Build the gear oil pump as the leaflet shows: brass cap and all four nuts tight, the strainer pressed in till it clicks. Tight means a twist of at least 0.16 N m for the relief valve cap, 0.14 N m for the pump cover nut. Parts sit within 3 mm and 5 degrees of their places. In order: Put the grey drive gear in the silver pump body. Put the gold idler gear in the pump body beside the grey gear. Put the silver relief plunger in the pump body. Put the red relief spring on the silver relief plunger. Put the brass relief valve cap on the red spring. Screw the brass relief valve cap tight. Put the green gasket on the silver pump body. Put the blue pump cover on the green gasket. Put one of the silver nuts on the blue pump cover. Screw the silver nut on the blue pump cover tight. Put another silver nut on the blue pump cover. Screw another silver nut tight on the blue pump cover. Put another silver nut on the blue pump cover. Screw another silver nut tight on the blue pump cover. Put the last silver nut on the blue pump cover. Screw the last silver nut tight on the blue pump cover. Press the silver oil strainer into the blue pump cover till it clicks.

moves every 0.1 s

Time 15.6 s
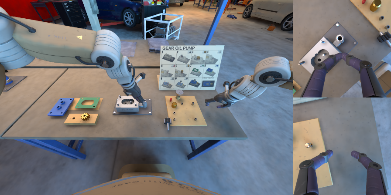C548 R597615337509594534597500475044t500469646i500530647e625533276 L488600335520595522574500433000t500506646i500495646e427514299 E500548

B478451500
B481456500
B483460500
B486467500
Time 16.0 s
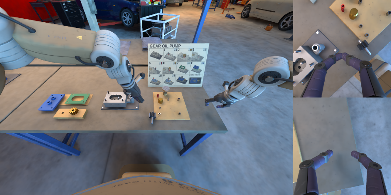C548 R596615337509594534597500475044t500469646i500530647e625533276 L488600335520596522574500433000t500506646i500495646e426514300 E500548

B490478500
B494487500
hold
hold
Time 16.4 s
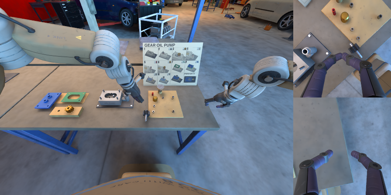C548 R596615337509594534597500475044t500469646i500530647e624533277 L487600335520595522574500433000t500506646i500495646e425515300 E500548

hold
hold
hold
hold
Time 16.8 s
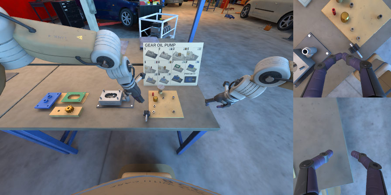C548 R597615337509594534597500475044t500469646i500530647e625533276 L488600335520596522574500433000t500506646i500495646e426514300 E500548

hold
L499497498500495499500i500523487
L500496498499488497500t500495496i500511493
L502496497498477495500t500514500i500488499
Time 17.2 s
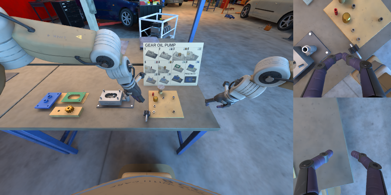C548 R597615337509594534597500475044t500469646i500530647e625533276 L488599334520595523578499437000t500506646i500495646e426514300 E500548

L503497496498466493500t500527500i500472500
L503497495498459490500i500470502
L503498495498456488500t500518500
L503500496498455487500
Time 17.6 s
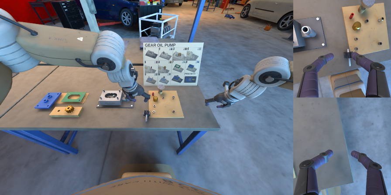C548 R597615337509594534597500475044t500469646i500530647e625533276 L490598333518594530598486485042t500530646i500472647e428517301 E500548

L504501495497454485500
L504503495498455484500e509508502
L504505495499456484500e513501500
L504505495499456483500e514498499
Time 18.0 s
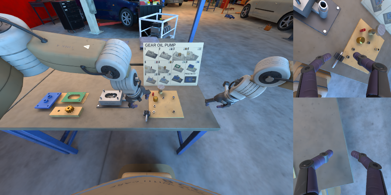C548 R597615337509594534597500475044t500469646i500530647e625533276 L492600332516591538580466550053t500535646i500465647e431520301 E500548

L504506494499455482500e515500499
L503507495499456481500e516498498
L503507495500457479500e514502499
L503507495500457478500e516501498
